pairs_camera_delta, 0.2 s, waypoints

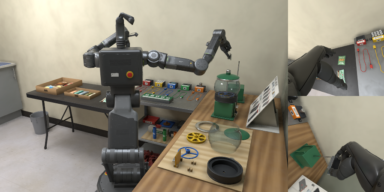R 657 -314 1818, 53 83 17, 20 -32 93, 25, tips 14 19 124, 14 74 125, 6 45 63, -10 43 56, -22 42 51. L -146 -390 2110, 2 94 33, -1 33 -94, 96, tips 15 12 123, 21 -106 124, 4 -106 125, -13 -107 122, -28 -104 102. Base. Camera 718, -2 -94 -33

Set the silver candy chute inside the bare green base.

R: position x=-1 y=-1 z=+0 rotation rx=+0.4 ry=+0.0 rz=+0.0 grip=-15 thumb thumb_x=+2 thumb_y=+28 thumb_z=-8 index index_x=+4 index_y=-27 index_z=-7 middle middle_x=+0 middle_y=+0 middle_z=+0 ring ring_x=+0 ring_y=+0 ring_z=+0 little little_x=+0 little_y=+0 little_z=+0 | L: position x=-1 y=+0 z=+0 rotation rx=+0.0 ry=+0.0 rz=+0.1 | base forward=+11 left=+1 turn_left=+3.8
